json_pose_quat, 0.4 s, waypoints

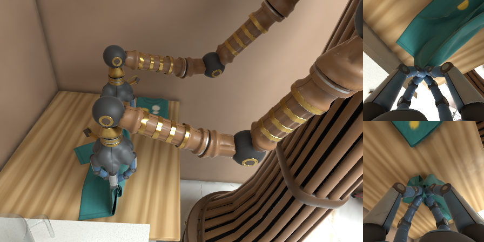R 691 -77 163, 0 -1 -100, -25 97 0, 11, tips 0 -16 175, 15 0 175, 0 15 174, -15 0 175. L 606 229 162, 0 -1 -100, 29 -96 1, 5, tips 0 13 174, 5 1 169, 3 -11 173, -12 -1 174. Camera 415 692 827, 1 -77 -63, -99 -10 12
{"right": {"position": [0.691, -0.077, 0.163], "rotation": [0.002, 0.125, -0.992, 0.002], "gripper": 0.011, "thumb": [0.000, -0.016, 0.175], "index": [0.015, 0.000, 0.175], "middle": [0.000, 0.015, 0.174], "ring": [-0.015, 0.000, 0.175]}, "left": {"position": [0.606, 0.229, 0.162], "rotation": [0.004, 0.989, 0.145, -0.001], "gripper": 0.005, "thumb": [0.000, 0.013, 0.174], "index": [0.005, 0.001, 0.169], "middle": [0.003, -0.011, 0.173], "ring": [-0.012, -0.001, 0.174]}}

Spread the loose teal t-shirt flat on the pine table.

{"right": {"position": [0.723, -0.068, 0.194], "rotation": [-0.001, 0.125, -0.992, -0.001], "gripper": 0.000, "thumb": [0.000, -0.010, 0.172], "index": [0.006, 0.000, 0.170], "middle": [0.000, 0.006, 0.169], "ring": [-0.006, 0.000, 0.170]}, "left": {"position": [0.639, 0.240, 0.195], "rotation": [0.002, 0.989, 0.145, 0.000], "gripper": 0.000, "thumb": [0.000, -0.006, 0.161], "index": [-0.014, 0.001, 0.155], "middle": [0.000, 0.015, 0.153], "ring": [0.016, 0.000, 0.153]}}
